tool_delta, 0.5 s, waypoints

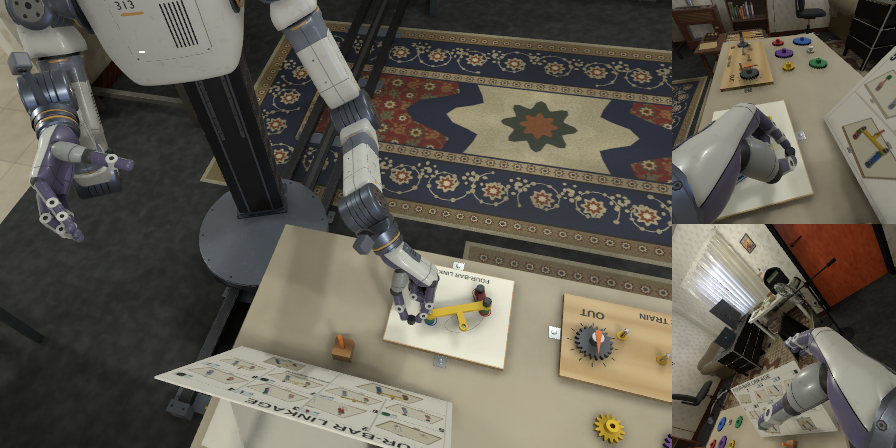R -390 518 437, 86 21 -47, -49 7 -87, 96, tips 15 -12 123, 21 106 124, 4 106 125, -13 107 122, -28 104 102. L 53 870 393, -11 83 -55, -98 0 21, 3, tips 16 -33 124, 16 -58 125, 7 -44 64, -10 -41 57, -21 -41 52. Base. Camera 949, -8 82 57, 99 10 0

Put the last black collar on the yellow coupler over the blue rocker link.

R500500500500500500500 L473468487505500493497t502484495i503515494m500499499r500498498l500499499 B500500500
